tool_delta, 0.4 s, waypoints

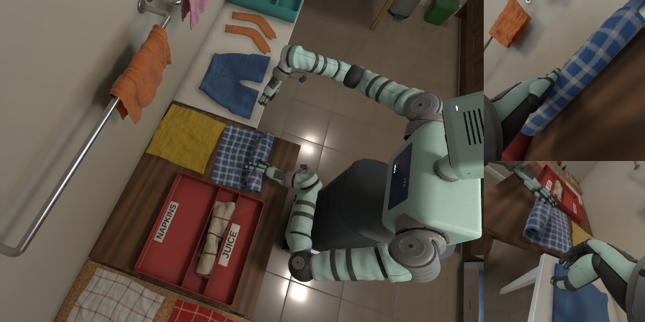R 183 926 641, 0 100 0, -72 0 -69, 25, tips 13 20 104, 18 58 105, 3 58 105. L 166 1023 353, -44 89 15, 84 46 -28, 24, tips 47 -88 61, 22 -120 82, 3 -129 85. Base. Camera 1024, 8 92 37, 100 -8 0

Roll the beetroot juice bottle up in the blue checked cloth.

R500500500500500500499t500500500i500501500m500500500 L500485510499499500502t500502504i500500501
